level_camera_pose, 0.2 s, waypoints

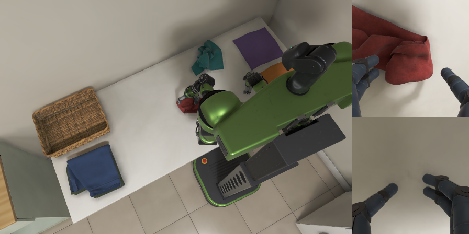R 421 1508 787, 0 100 0, -12 0 -99, 39, tips 0 -28 145, 12 27 147, -12 27 147. L 28 1486 683, -18 98 -5, -95 -19 -26, 98, tips 0 58 145, 12 -56 147, -12 -57 147. Base. Camera 1560, -3 93 36, 100 3 0
R605877447500600500488500401039t500500500i500500500m500500500 L507872421482598495405481474098t500500500i500500500m500500500 B500500500

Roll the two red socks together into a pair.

R605877447500600500487500401039 L507869421493600498404493474098i500499500 B500501500
